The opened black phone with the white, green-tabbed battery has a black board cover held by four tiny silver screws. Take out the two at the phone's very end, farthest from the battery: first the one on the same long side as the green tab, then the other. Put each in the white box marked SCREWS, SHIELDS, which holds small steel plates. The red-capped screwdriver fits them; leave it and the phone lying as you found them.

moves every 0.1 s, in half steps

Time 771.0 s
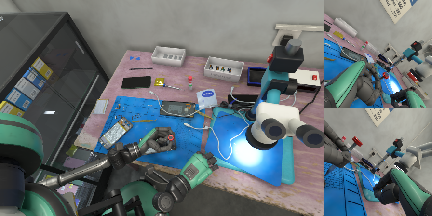C557 R517660292549579537555439556000t513540623i521548625m504550625r488551622l472553609e479638174 L490652306596514477477498403000t517462605i519446607m507455563r490457556l478459551e362634262

L500488500500518500500e471498584
L500490503500528500500
L500492503500534500500
Ri500502500 L501496502500536500500
L500498500500538500500
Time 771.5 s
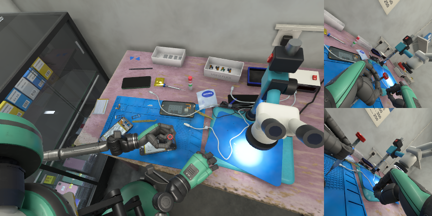C557 R517659292549579537555439556000t513540623i521548625m504550625r488551622l472553609e479638174 L490650305587514454453498412000t517462605i519446607m507455563r490457556l478459551e355630292

L500498500500538500500
L500500500501536502500
L500500500501536502500
Ri501503500 L501500502500538500500
Ri501503500 L501500502500538500500
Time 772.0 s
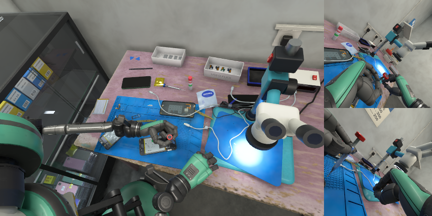C557 R517659292549579537555439556000t513540623i521548625m504550625r488551622l472553609e479638174 L489650304566513426426498433000t517462605i519446607m507455563r490457556l478459551e359623314

L501500502501536502500
Ri500503500 L500500500501536502500
L500498500500536500500
L501498502500536500500
L501500502501536502500
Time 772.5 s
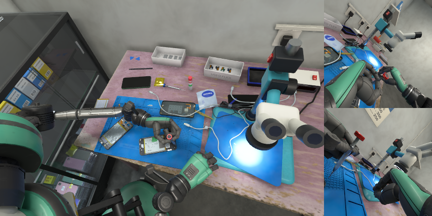C557 R517659292549579537555439556000t513540623i521548625m504550625r488551622l472553609e479638174 L488649304537513408407498462000t517462605i519446607m507455563r490457556l478459551e369621325

L500500500501536502500
L500500500501538502500
L500498500501538502500
L501498502500536500500
L501500502500536500500
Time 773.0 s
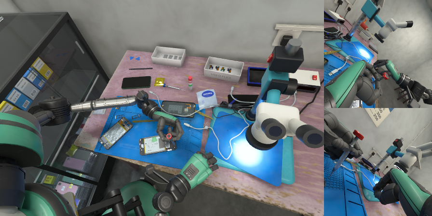C557 R517659292549579537555439556000t513540623i521548625m504550625r488551622l472553609e479638174 L487649304503513401400498496000t517462605i519446607m507455563r490457556l478459551e384622330

L502500499501536502500
L502498499501536502500
L502498499502536499500t503485492
L500498497502538499500
L499500498501536502500
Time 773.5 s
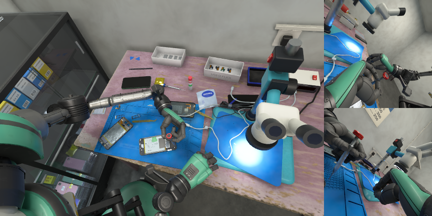C557 R517659292549579537555439556000t513540623i521548625m504550625r488551622l472553609e479638174 L486649304469514406405498531000t517462606i519446607m507455563r490457556l478459551e402622331

L500500500500528500500
L502502499500520500500
L500506500
L500508500
L499506498
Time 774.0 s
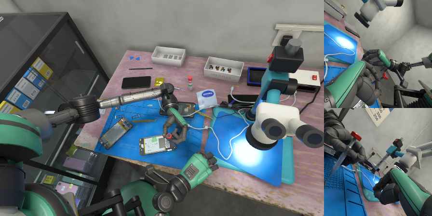C557 R517659292549579537555439556000t513540623i521548625m504550625r488551622l472553609e479638174 L485650304455514412411498545000t517462606i519446607m507455563r490457556l478459551e412622330

L500504500
L500502500
Ri500502500
hold
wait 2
L498500501t504485491
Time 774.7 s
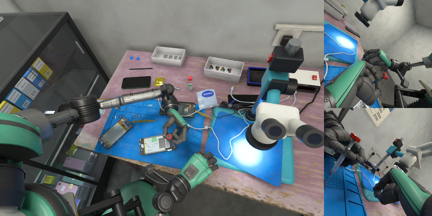C557 R517659292549579537555439556000t513540623i521548625m504550625r488551622l472553609e479638174 L485651304455514412411498545000t517462606i519446607m507455563r490457556l478459551e412622330

L494500502
L494502502
L496502501
L498504501
L498504501
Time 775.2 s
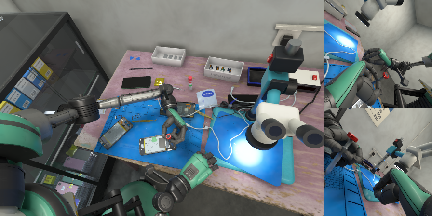C557 R517659292549579537555439556000t513540623i521548625m504550625r488551622l472553609e479638174 L484652304455514412411498545000t518462606i519446607m507455563r490457556l478459551e411622330

L500500500
Ri501503500 L502494499
Ri501503500 L503494498
Ri501503500 L507496495
Ri500503500 L508498497
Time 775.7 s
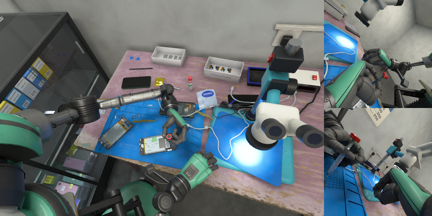C557 R517659292549579537555439556000t513540623i521548625m504550625r488551622l472553609e479638174 L485651304455514412411498545000t518462606i519446607m507455563r490457556l478459551e411622330

Ri500503500 L506500498
L503500498
hold
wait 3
L498500501
L497500502
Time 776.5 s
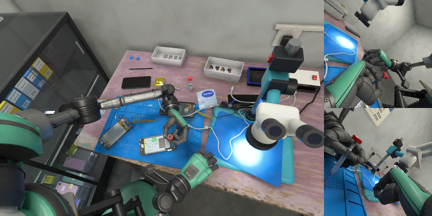C557 R517660292549579537555439556000t513540623i521548625m504550625r488551622l472553609e479638174 L486651303455514412411498545000t518462606i519446607m507455563r490457556l478459551e412622330

hold
L498500501
hold
Ri500502500
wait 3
L497500500
hold
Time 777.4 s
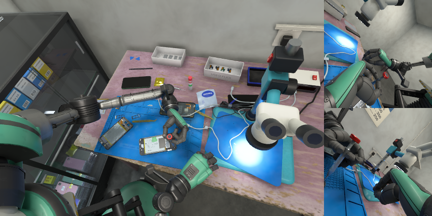C557 R517660292549579537555439556000t513540623i521548625m504550625r488551622l472553609e479638174 L485652304455514412411498545000t518462606i519446607m507455563r490457556l478459551e412622330

Ri501503500 L498502501
Ri501503500
L500502500
Ri500503500 L500502500
L500502500
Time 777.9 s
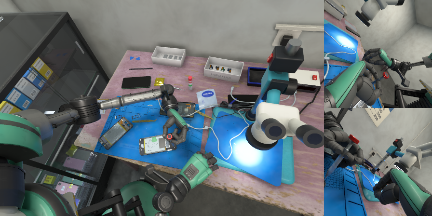C557 R517659292549579537555439556000t513540623i521548625m504550625r488551622l472553609e479638174 L485652304455514412411498545000t518462606i519446607m507455563r490457556l478459551e412622330

L502504499
L503504498
L505506497
hold
L500504497
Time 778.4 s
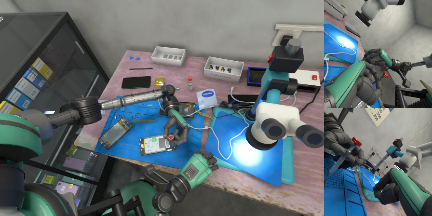C557 R517659292549579537555439556000t513540623i521548625m504550625r488551622l472553609e479638174 L486652303455514412411498545000t519462605i519446607m507455563r490457556l478459551e413622329

hold
hold
L500506500500494500500
L498504501500486500500
L497504502498478501500e452502509
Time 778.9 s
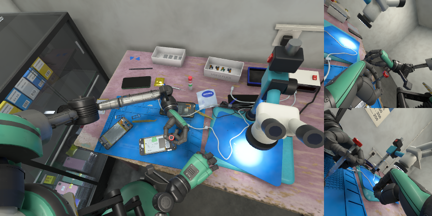C557 R517659292549579537555439556000t513540623i521548625m504550625r488551622l472553609e479638174 L487653303461514409408499539000t519462605i519446607m507455563r490457556l478459551e410623329

L498504501498472501500
L497504500500470500500
L497504500500468500500
L498504501498468501500
L498504501498470501500
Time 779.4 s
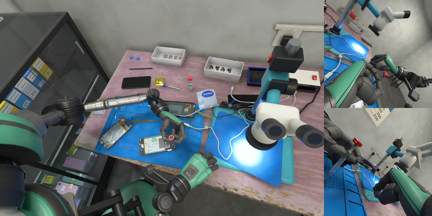C557 R517659292549579537555439556000t513540623i521548625m504550625r488551622l472553609e479638174 L487653303488514402401499512000t519462605i519446607m507455563r490457556l478459551e395623330

L498504501500470500500
L497504500500470500500
L497504500498470501500
L497504500498470501500
Ri500502500 L497504500498468501500
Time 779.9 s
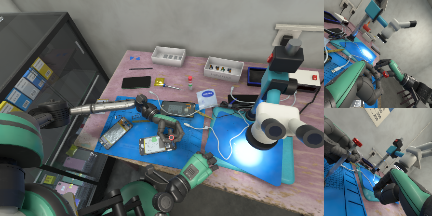C557 R517659292549579537555439556000t513540623i521548625m504550625r488551622l472553609e479638174 L488653303515514402401498484000t519462605i519446607m507455563r490457556l478459551e381623328

L497504500500468500500
L498504501500470500500
L500504500497470500500e462498480
L499504498497470500500
L497504500500470500500
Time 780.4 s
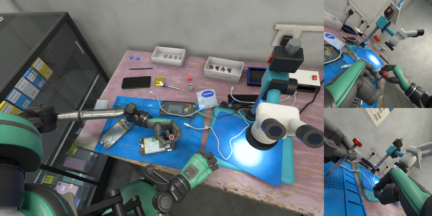C557 R517659292549579537555439556000t513540623i521548625m504550625r488551622l472553609e479638174 L489653304542514410409498458000t519462605i519446607m507455563r490457556l478459551e370622323

L499504498500470500500
L499504498500468500500
L497504500499468498500
L497504500497470500500
L500504500498470501500
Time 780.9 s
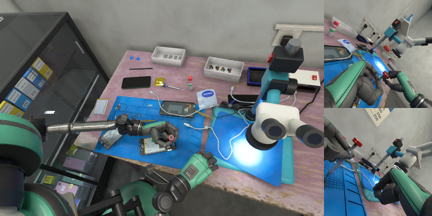C557 R517659292549579537555439556000t513540623i521548625m504550625r488551622l472553609e479638174 L490653304565514425425498434000t519462605i519446607m507455563r490457556l478459551e361625313

L500504500500470500500t501485492
Ri501503500 L497504500499470498500
Ri501503500 L497504500499468498500
Ri501503500 L500504500500468500500
Ri500503500 L500504500498470501500
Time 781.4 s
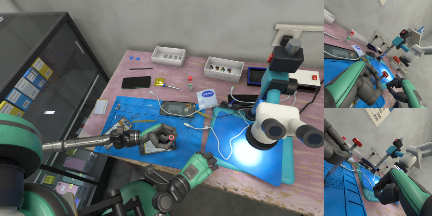C557 R517659292549579537555439556000t513540623i521548625m504550625r488551622l472553609e479638174 L490653305583514446446499416000t519462606i519446607m507455563r490457556l478459551e357630297

Ri500503500 L498504501498470501500
L498504501500468500500
L497504500500468500500
L497504500500470500500
L500504500499474498500
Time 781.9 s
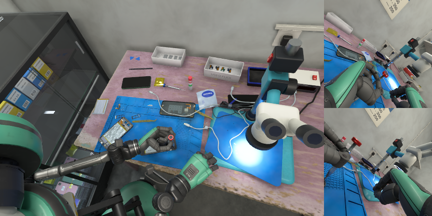C557 R517659292549579537555439556000t513540623i521548625m504550625r488551622l472553609e479638174 L490653305595514471471499404000t519462606i519446607m507455563r490457556l478459551e359634272

L501504502499480498500
L498506501498488501500
hold
hold
L501504502500500500500
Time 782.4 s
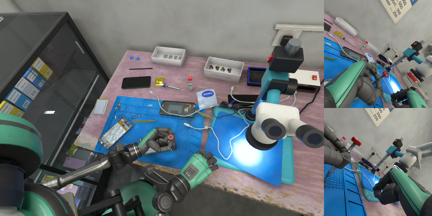C557 R516659292549579537555439556000t513540623i521548625m504550625r488551622l472553609e479638174 L490653306596514477478498403000t519462606i519446607m507455563r490457556l478459551e363634260

hold
Ri500502500 L500502500
L498498501
L498494501
L500490500500502500500
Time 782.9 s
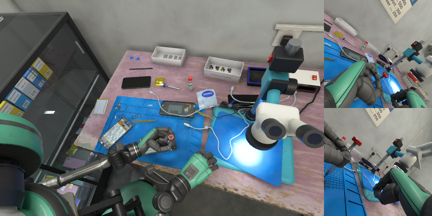C557 R517659292549579537555439556000t513540623i521548625m504550625r488551622l472553609e479638174 L490653306596514477477498403000t518462606i519446607m507455563r490457556l478459551e362634261

L500488500500508500500
L500488500500516500500
Ri501503500 L501490502500528500500
Ri501503500 L501492502500534500500
L500496503500536500500
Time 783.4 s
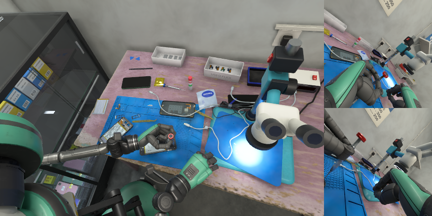C557 R517659292549579537555439556000t513540623i521548625m504550625r488551622l472553609e479638174 L490650305589514457456498410000t518462606i519446607m507455563r490457556l478459551e356632286

Ri500503500 L500498500500538500500
L500498500500538500500
L500500500500536500500
L500500500500536500500
L500500500501538502500
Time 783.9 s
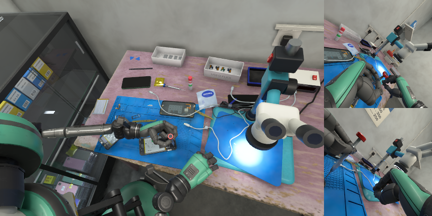C557 R517659292549579537555439556000t513540623i521548625m504550625r488551622l472553609e479638174 L489650304569513429428498430000t518462606i519446607m507455563r490457556l478459551e358625309

L501500502501538502500
L500498503501536502500
L500498500501536502500e534484549
L500500500500536500500
L501500502500536500500
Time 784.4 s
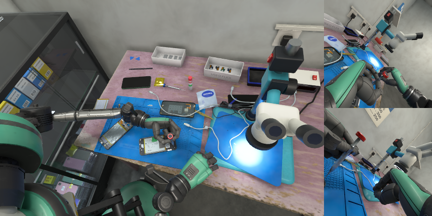C557 R517659292549579537555439556000t513540623i521548625m504550625r488551622l472553609e479638174 L488650304540513409409498459000t518462606i519446607m507455563r490457556l478459551e367621323

L501500502501538502500
L501500502501538502500
L501500502500536500500e553496526
L500498500500536500500
L500498500501536502500
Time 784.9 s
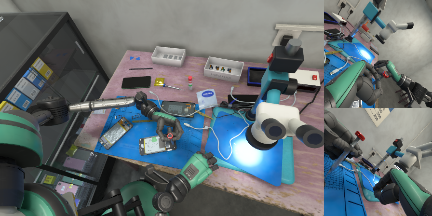C557 R517659292549579537555439556000t513540623i521548625m504550625r488551622l472553609e479638174 L487649304507513401400498493000t518462606i519446607m507455563r490457556l478459551e381621330

L502500499501536502500
L502500499500536500500
L500498500501536502500
L502498499501538502500
L502498499502538499500
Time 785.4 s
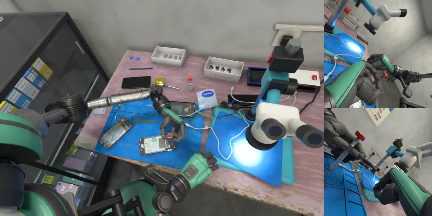C557 R517659292549579537555439556000t513540623i521548625m504550625r488551622l472553609e479638174 L486649304472513405404498528000t518462606i519446607m507455563r490457556l478459551e398622332

L500500497502536499500
Ri500502500 L499502498500528500500
L500504500500520500500
L500504500
L500508500
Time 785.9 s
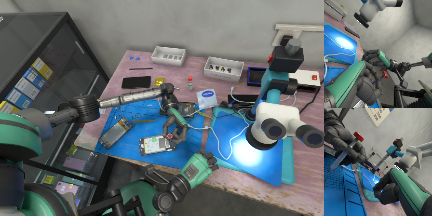C557 R517660292549579537556439556000t513540623i521548625m504550625r488551622l472553609e479638174 L485650304455514412411499545000t518462606i519446607m507455563r490457556l478459551e412621330

hold
L499502498
hold
L500500500
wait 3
L502500499
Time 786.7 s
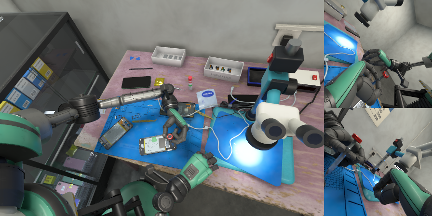C557 R517660292549579537555439556000t513540623i521548625m504550625r488551622l472553609e479638174 L485651304455514412411498545000t518462606i519446607m507455563r490457556l478459551e412621330

Ri501503500 L503502498
Ri501503500 L503502498
Ri501503500
Ri500503500 L501500502
Ri500503500
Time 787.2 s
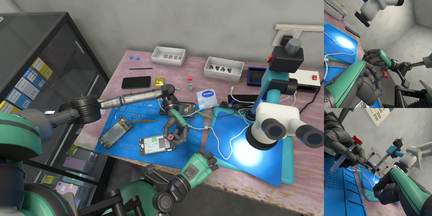C557 R517660292549579537555439556000t513540623i521548625m504550625r488551622l472553609e479638174 L486652304455514412411499545000t518462606i519446607m507455563r490457556l478459551e413621330

L500500500
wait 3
L500500500
L500502500
L500502500
L500502500
hold
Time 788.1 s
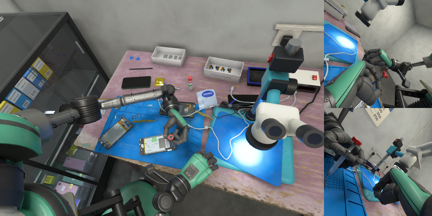C557 R517660292549579537555439556000t513540623i521548625m504550625r488551622l472553609e479638174 L486652304455514412411499545000t518462606i519446607m507455563r490457556l478459551e413622329

Ri500502500 L500502500
L500504500
L499504498
L499506498
L499506498
hold
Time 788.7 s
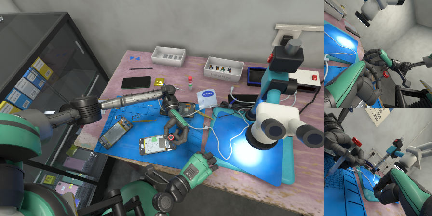C557 R517659292549579537555439556000t513540623i521548625m504550625r488551622l472553609e479638174 L486652303455514412411499545000t519462606i519446607m507455563r490457556l478459551e413622329

Ri501503500
Ri501503500
hold
Ri500503500 L500504500501494502500
L500504500500484503500
L498504501498478501500
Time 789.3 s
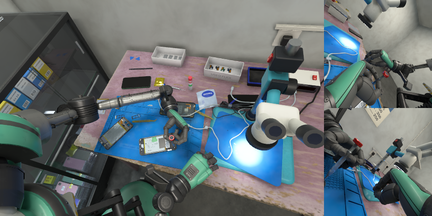C557 R517660292549579537555439556000t513540623i521548625m504550625r488551622l472553609e479638174 L487652303462514409408498538000t519462606i519446607m507455563r490457556l478459551e410622330

L496504501500472500500
L496504501500470500500e437502508
L498504501498470501500
L498504501498470501500t500486493i503515489
L497504500500470500500
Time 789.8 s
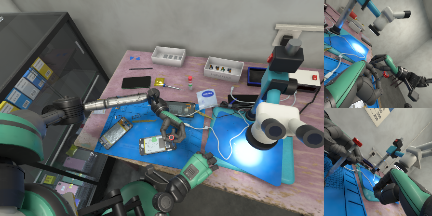C557 R517659292549579537555439556000t513540623i521548625m504550625r488551622l472553609e479638174 L487652303488514402401498512000t519462606i519446607m507455563r490457556l478459551e395623331

L497504500500470500500
L497504500500468500500
L497506500498468501500
L497504500498470501500
L500504500500470500500
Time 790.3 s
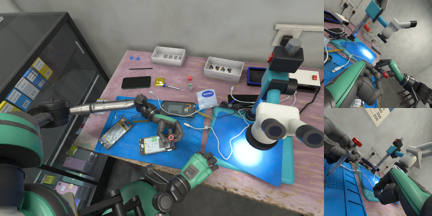C557 R517659292549579537555439556000t513540623i521548625m504550625r488551622l472553609e479638174 L488653303515514402401498484000t518462606i519446607m507455563r490457556l478459551e381622329

L500504500499470498500
L497504500499470498500e459498483
L497504500500470500500
L499504498500470500500
L499504498499470498500
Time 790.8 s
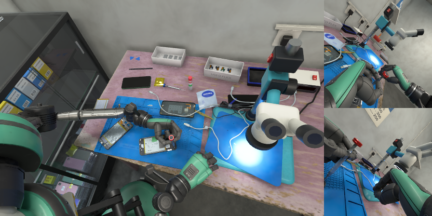C557 R517659292549579537555439556000t513540623i521548625m504550625r488551622l472553609e479638174 L489653304542514410409499458000t518462606i519446607m507455563r490457556l478459551e369622324

L499504498497468500500
L499504498498468501500
Ri500502500 L499504498500470500500
L498504501500470500500
L498504501499470498500
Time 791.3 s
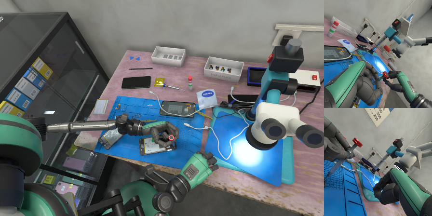C557 R517659292549579537555439556000t513540623i521548625m504550625r488551622l472553609e479638174 L490653304563514424423498436000t518462606i519446607m507455563r490457556l478459551e361625314

L499504498499470498500
L499504498500470500500
L498504501500468500500
L498504501500468500500
L499504498500470500500
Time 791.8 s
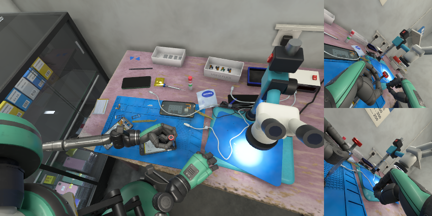C557 R517659292549579537555439556000t513540623i521548625m504550625r488551622l472553609e479638174 L490653305583514446446499416000t518462606i519446607m507455563r490457556l478459551e357630297

L499504498500470500500
L498504501499468498500
L498506501499468498500
L500504500500470500500
Ri501503500 L500504500498474501500
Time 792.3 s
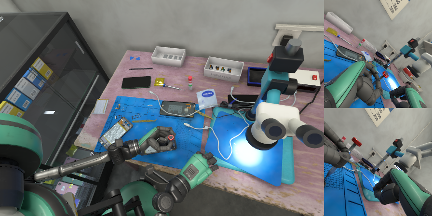C557 R517659292549579537555439556000t513540623i521548625m504550625r488551622l472553609e479638174 L490653305595514471471499404000t518462606i519446607m507455563r490457556l478459551e360634271

Ri501503500 L498506501498480501500
Ri501503500
Ri500503500 L500506500500496500500
Ri500503500
hold
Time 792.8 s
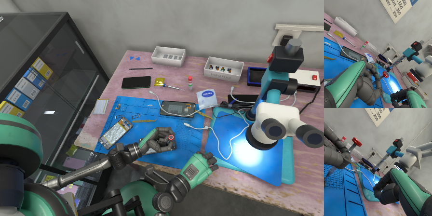C557 R517659292549579537555439556000t513540623i521548625m504550625r488551622l472553609e479638174 L490653306596513477477498403000t518462606i519446607m507455563r490457556l478459551e363634260

L498504501
L498502501
L498498501
L500494500
L500492500t502485492
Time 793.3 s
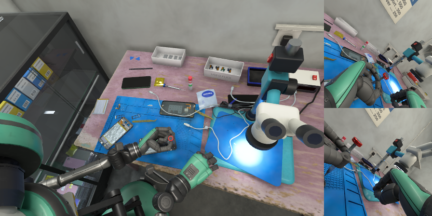C557 R517660292549579537555439556000t513540623i521548625m504550625r488551622l472553609e479638174 L490653306596514477478498403000t517462606i519446607m507455563r490457556l478459551e362634261

L500488500500508500500
L500488500500518500500
L501490502500528500500
L501492502500534500500
Ri500502500 L501496502500536500500
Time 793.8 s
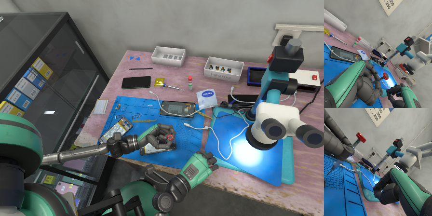C557 R517659292549579537555439556000t513540623i521548625m504550625r488551622l472553609e479638174 L490650305589514457456498410000t517462606i519446607m507455563r490457556l478459551e356632285

L500498500501538502500
L500498500501538502500
L500500500500536500500
L500500500500536500500
L500500500500538500500
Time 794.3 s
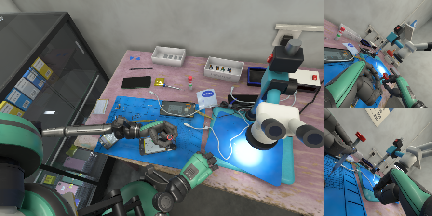C557 R517659292549579537555439556000t513540623i521548625m504550625r488551622l472553609e479638174 L489650304569514429428498431000t517462606i519446607m507455563r490457556l478459551e358625310

L501500502501538502500
Ri501503500 L501500502501536502500e531480559
Ri501503500 L501498502500536500500
L501498502500536500500
Ri500503500 L500500500501536502500
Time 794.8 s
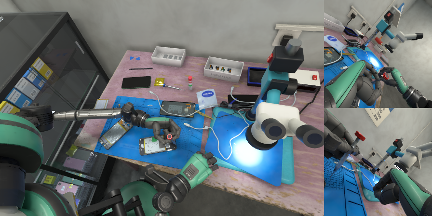C557 R517659292549579537555439556000t513540623i521548625m504550625r488551622l472553609e479638174 L489650304540513409409498459000t517462606i519446607m507455563r490457556l478459551e367621324

Ri500503500 L500500500501536502500
L501498502500536500500
L501500502500538500500
L500500500501538502500
L500498500503536500500e557498519
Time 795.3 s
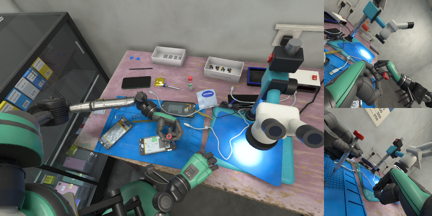C557 R517659292549579537555439556000t513540623i521548625m504550625r488551622l472553609e479638174 L487649304506514401400498493000t517462606i519446607m507455563r490457556l478459551e381621330

L500498500502536499500t504484491i503514490
L502498499500536500500
L502500499501536502500
L502500499501538502500
Ri500502500 L502500499501538502500
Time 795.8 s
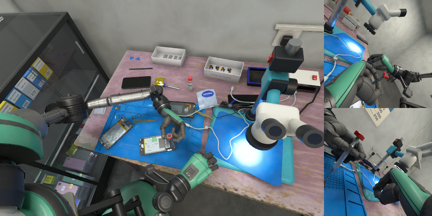C557 R517660292549579537555439556000t513540623i521548625m504550625r488551622l472553609e479638174 L486649303472513405404498528000t518462606i519446607m507455563r490457556l478459551e398622332

L502498499500534500500
L500500500500528500500
L499504498500520500500
L499506498502510499500
Ri501503500 L500508500
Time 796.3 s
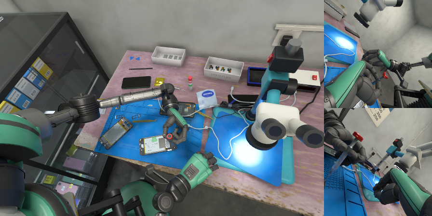C557 R517660292549579537556439556000t513540623i521548625m504550625r488551622l472553609e479638174 L486650304455514412411498545000t518462606i519446607m507455563r490457556l478459551e411621330

Ri501503500 L500506500
hold
Ri500503500
L500500500
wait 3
L500500500
L498502501
hold
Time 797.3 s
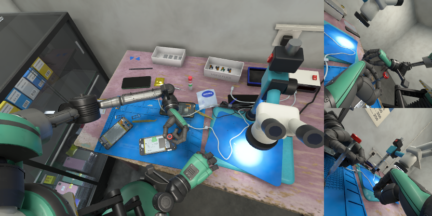C557 R517660292549579537555439556000t513540623i521548625m504550625r488551622l472553609e479638174 L486651304455514412411498545000t518462606i519446607m507455563r490457556l478459551e412621330

L497504500
hold
L500504500
L502504499
L502504499
